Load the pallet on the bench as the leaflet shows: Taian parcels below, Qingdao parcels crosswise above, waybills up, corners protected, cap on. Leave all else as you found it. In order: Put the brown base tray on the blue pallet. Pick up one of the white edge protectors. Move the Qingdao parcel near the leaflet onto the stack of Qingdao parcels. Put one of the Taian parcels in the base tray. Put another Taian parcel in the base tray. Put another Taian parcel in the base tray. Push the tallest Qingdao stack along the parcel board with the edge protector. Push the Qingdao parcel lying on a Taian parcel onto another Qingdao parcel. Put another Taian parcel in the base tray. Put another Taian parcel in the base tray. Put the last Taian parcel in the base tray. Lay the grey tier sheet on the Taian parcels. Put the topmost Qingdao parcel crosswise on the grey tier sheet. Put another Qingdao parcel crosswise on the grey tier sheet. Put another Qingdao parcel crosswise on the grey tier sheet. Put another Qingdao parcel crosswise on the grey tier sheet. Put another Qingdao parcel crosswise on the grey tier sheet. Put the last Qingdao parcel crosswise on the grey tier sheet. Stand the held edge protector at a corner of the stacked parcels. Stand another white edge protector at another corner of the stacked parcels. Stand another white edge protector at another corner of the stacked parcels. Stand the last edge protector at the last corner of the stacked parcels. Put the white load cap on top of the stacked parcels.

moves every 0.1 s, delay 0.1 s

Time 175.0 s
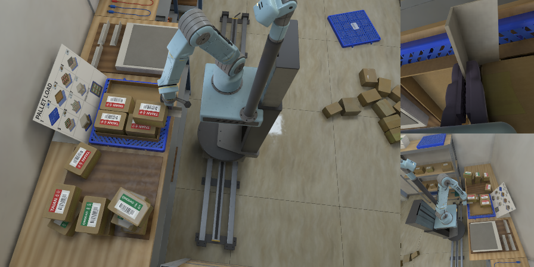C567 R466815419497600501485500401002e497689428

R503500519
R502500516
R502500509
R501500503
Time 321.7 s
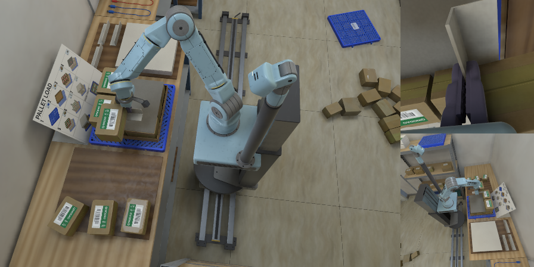C567 R423790403498599490492490401002e485694439

R512500557e524501523
R512499559500501500500e523502523
R511499559500502500500e522504522
R511499558e521505521
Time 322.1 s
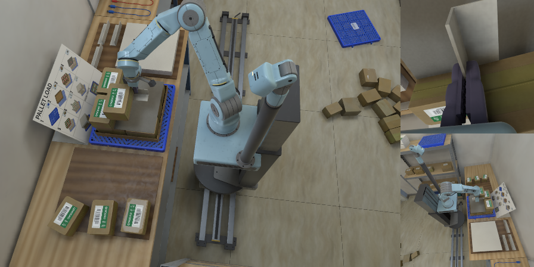C567 R428790429498599490491490401002e495694449

R512500558e520507521
R512500556500501501500e518507521
R511500551e515508519
R506499531500501500500
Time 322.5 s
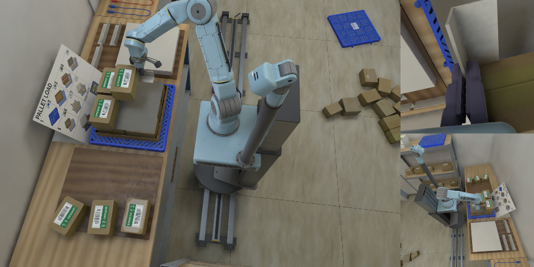C567 R433790454498599490489490401002e504696458

R502500509
hold
hold
hold
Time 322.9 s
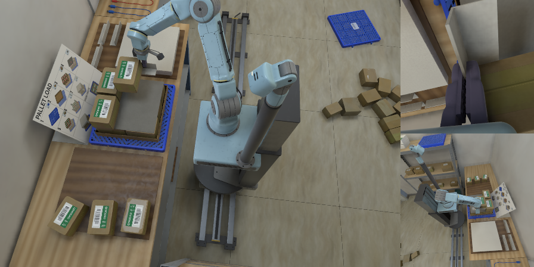C567 R435790462498600490488490401002e506698461

hold
hold
R499499499
hold
hold
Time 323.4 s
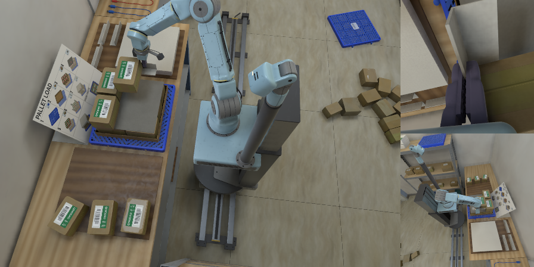C567 R435790462498600490488490401002e506698461

hold
R501511500501500501500
R501524499503500501500
R500529499504500500500
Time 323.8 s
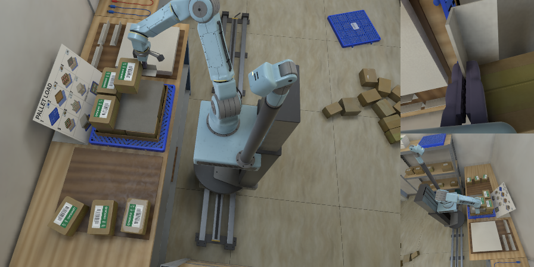C567 R435793462497600492488492401002e505698461

R500528498505500499500
R500520497508500499500
R500513496512500499500
R500505495514500499500e483492477
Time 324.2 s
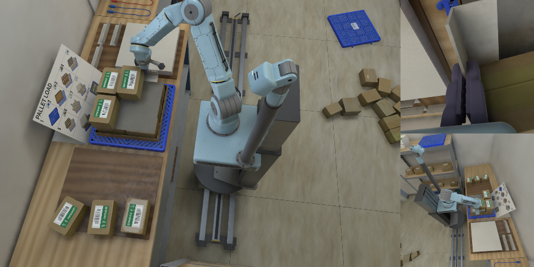C567 R435804461499600503488503401002e498700460

R499501495515500499500e484491475
R499498496515500499500
R500497498515500498500
R501498508510500499500
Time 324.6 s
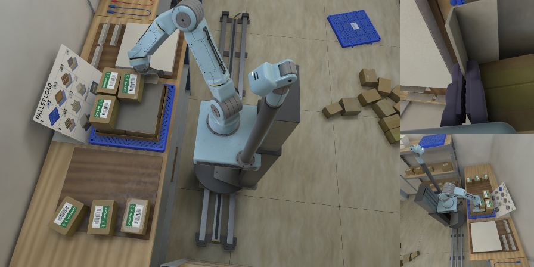C567 R435805459501597525489525404002e490696449

R502500519505500500500
R503506523502500500500
R503510521502500499500
R502508520
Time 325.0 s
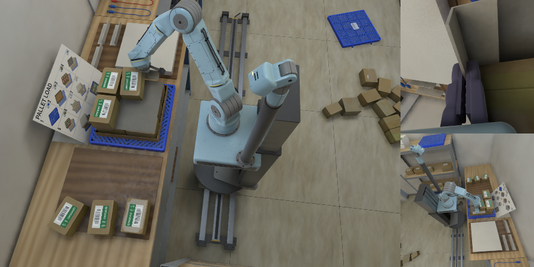C567 R436806466502595532489533406002e488696448

R503505519
R502502513
R501500505499500501500
R499500500489500502500e513505518
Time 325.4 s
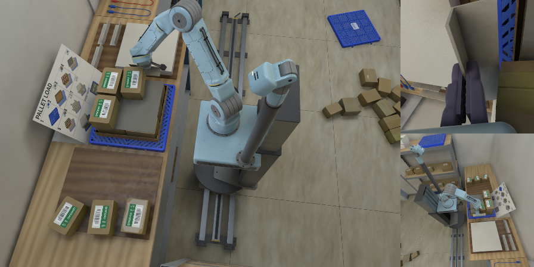C567 R436808473503594533489533406002e488698451

R498499498480500502500
R497499494480500503500
R496498487486500502500
R497498488492500501500
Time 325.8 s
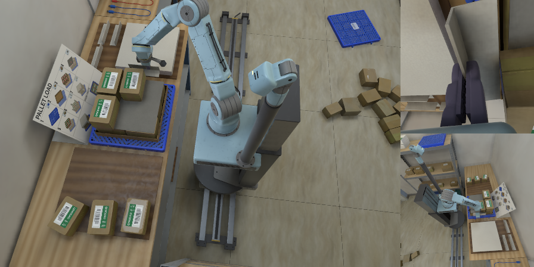C567 R435808470499600508488508401002e496702461

R499500495
hold
R500500499
hold
hold
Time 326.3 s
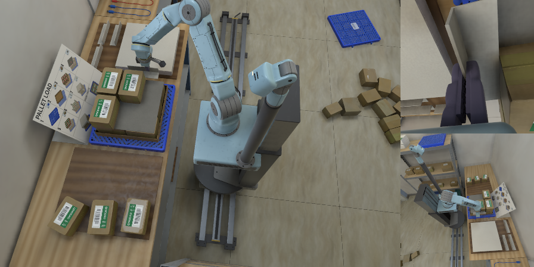C567 R435808469499600505488505401002e496702462

R500486504
R501470507499500500500
R502453505e521483488
R500445499e522479481
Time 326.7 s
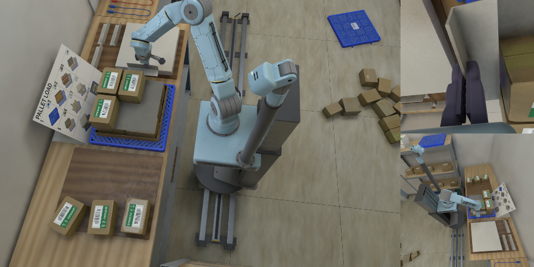C567 R435799471499600504488504401002e502698459

R497453478499505501500e514479474
R495472457498510502500e506481472
R494488443497513503500e500484471
R494497437497514504500e496486471
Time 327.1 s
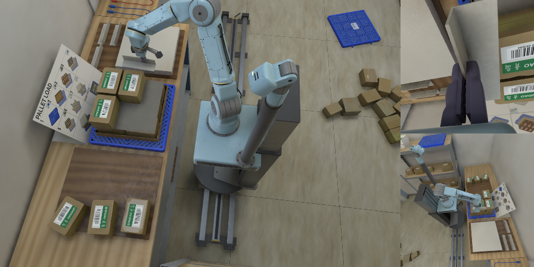C567 R434783461497600503480503402002e505691450

R493500435497515504500e494488471
R493500435496515504500e493490472
R493500434496515504500e492491471
R493500435496515504500e491492471
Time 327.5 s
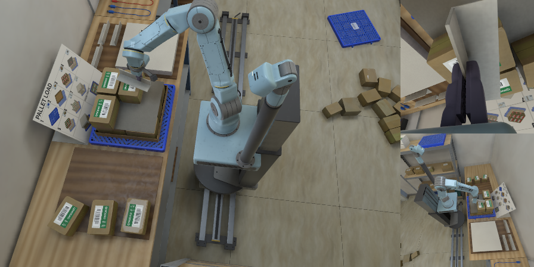C567 R431782433492600500459497409002e503685437

R493500435496516504500e491494471
R493500434496516504500e490496471
R493500434497515505500e488497471
R493500436497515504500e487499473
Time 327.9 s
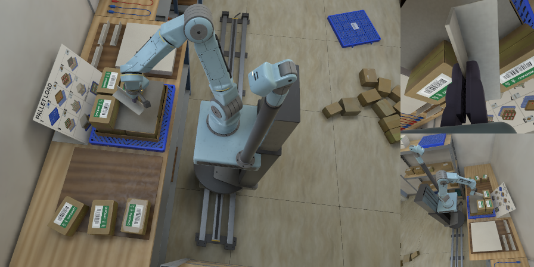C567 R428782401485599498437489423002e497682421

R493499436496515504500e485501472
R493499437496515504500e484502472
R494500439497515504500e483503471
R493500438497515504500e482506469
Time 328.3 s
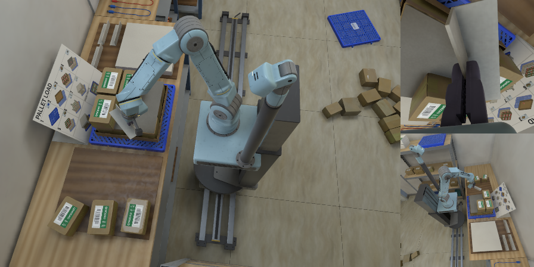C567 R426782374478598497422481440002e491683408

R493500436497515504500e482508467
R494499436496515504500e482509464
R494500435496515505500e482511462
R493500434497516505500e482514460
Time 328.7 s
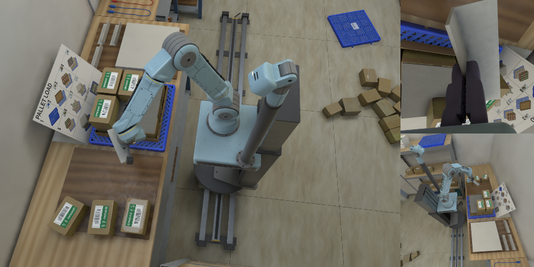C567 R423782346472596499412474460002e482687393

R493500436497516504500
R494499436496515504500
R494499434496515505500
R493500435497515505500
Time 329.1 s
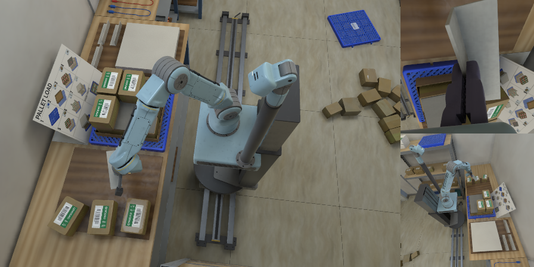C567 R420782321467594501407468480002e477693379

R493500435497515504500
R494501437497515504500e492532451
R495516451497512504500
R496536468498507503500
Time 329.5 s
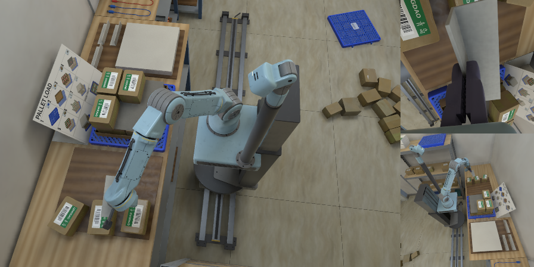C567 R417782293462592506408462503002e474705357

R497550486499503501500
R499557497
R500555501
R500548502e489522491
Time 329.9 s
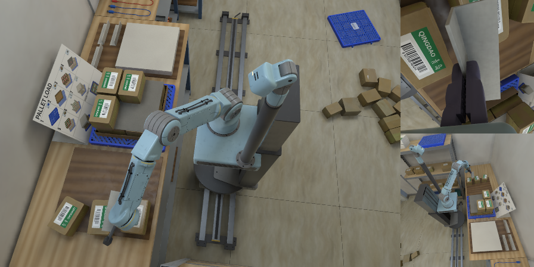C567 R416802284460591507409460510002e470718345

R500531501e492515495
R500511501e497505499
Re499500501
hold
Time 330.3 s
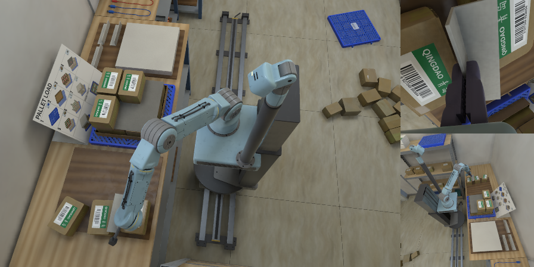C567 R416815284460591507409460510002e466724343

hold
R500505500
R500513500
R501517500
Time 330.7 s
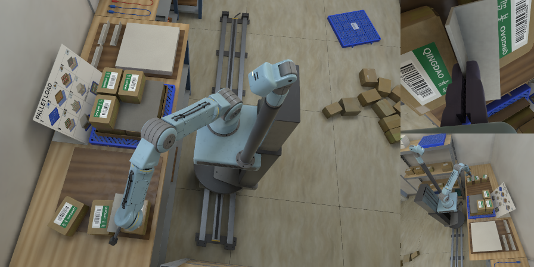C567 R416816284460592507409460510002e466724342

R502516500500501500500
R509511499e514499486
R518505498e528490480
R524499496500499501500e532487481
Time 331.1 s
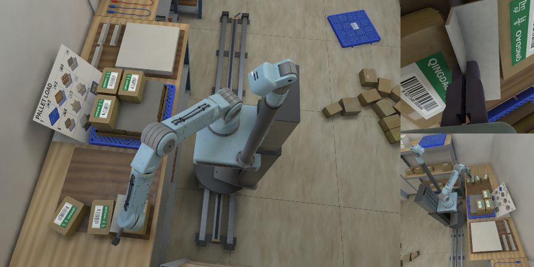C567 R418823285461592507409460511002e468727339

R524499497e530489484
R523499498e528491486
R522499498e525493488
R514500498e518496492
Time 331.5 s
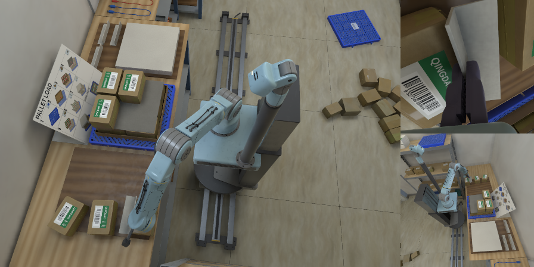C567 R428823283460591507409459510002e481722331

R506500499e510499495
R505490498500500499500e510494499
R508478495500500498500e515488501
R525481485499500495500e524491494
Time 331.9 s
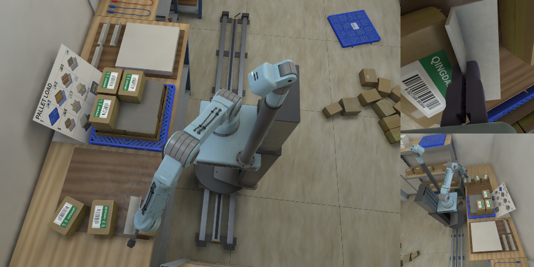C567 R433820282461592507409460510002e489718329

R543495475499500493500e532499484
R554504469500500492500e533505481
R555506470499500491500e525506485
R549505474499500492500e516506490
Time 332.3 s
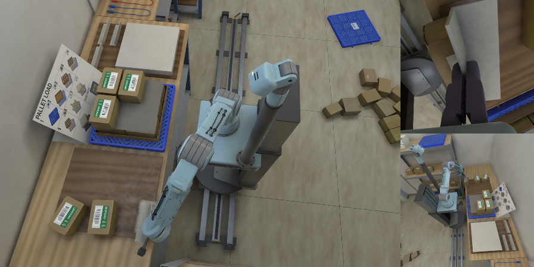C567 R452817271470595506405470511002e502719323

R541504478499500493500
R526502485
R510501494500500498500
hold
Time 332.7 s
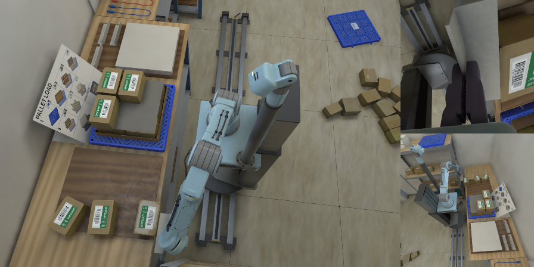C567 R466819264478597505403478511002e506720321

hold
R498513500499500489500
R496527500498500480500
R494540501498500483500
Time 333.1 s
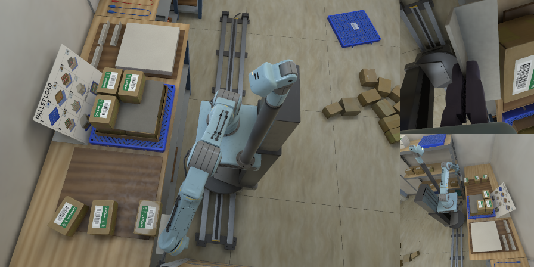C567 R466822263489599504401489511002e496725321

R499544500498500492500
R501537500
R499527501
R499514501
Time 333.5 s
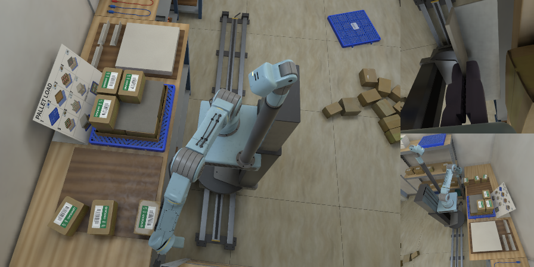C567 R466838263500600502401500512002e491733319

R499506500
R492501501
R486499502
R482499502
